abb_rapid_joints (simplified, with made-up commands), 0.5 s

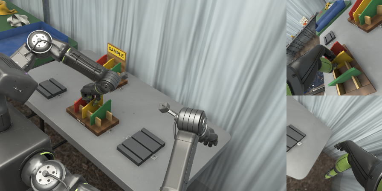R joints 112 81 -71 101 -92 95 -161, 418 -444 243, 0 -1 -100, 100 -1 0, 96, tips 15 -12 123, 21 106 124, 4 106 125, -13 107 122, -28 104 102. L joints 121 3 -123 84 109 -104 153, 472 92 86, -1 7 -100, -4 -100 -7, 0, tips 15 -39 124, 23 -54 125, 4 -54 125, -10 -41 57, -22 -41 52. Torso joints 244. Base. Camera -253 -701 945, 65 47 -60, 64 -76 11
T_ROB_R: MoveAbsJ [111.6,81.4,-70.7,100.7,-92.2,94.6,-161.0], v10, fine, tool0;
T_ROB_R: g_MoveTo 96.0;
T_ROB_R: Set_thumb [15.0,-12.0,123.1];
T_ROB_R: Set_index [21.1,105.6,124.2];
T_ROB_R: Set_middle [4.0,106.3,125.3];
T_ROB_R: Set_ring [-12.5,106.7,121.6];
T_ROB_R: Set_little [-28.1,104.3,102.2];
T_ROB_L: MoveAbsJ [120.9,2.8,-122.6,83.7,109.0,-104.2,152.8], v10, fine, tool0;
T_ROB_L: g_MoveTo 0.0;
T_ROB_L: Set_thumb [14.8,-38.9,123.7];
T_ROB_L: Set_index [23.4,-53.9,125.5];
T_ROB_L: Set_middle [4.1,-53.9,124.7];
T_ROB_L: Set_ring [-9.6,-41.1,57.0];
T_ROB_L: Set_little [-21.7,-41.2,51.9];
Set_torso [243.7];
Set_base [0.0,0.0,0.0];

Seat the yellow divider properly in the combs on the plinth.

T_ROB_L: MoveAbsJ [120.0,2.8,-122.9,84.0,108.5,-103.5,153.6], v20, fine, tool0;
T_ROB_L: Set_thumb [18.4,-65.7,111.2];
T_ROB_L: Set_index [20.5,-38.8,118.4];
T_ROB_L: Set_middle [5.5,-41.9,118.3];
T_ROB_L: Set_ring [-10.6,-42.5,55.7];
T_ROB_L: Set_little [-21.6,-41.8,50.7];
Set_base [0.0,0.1,0.0];
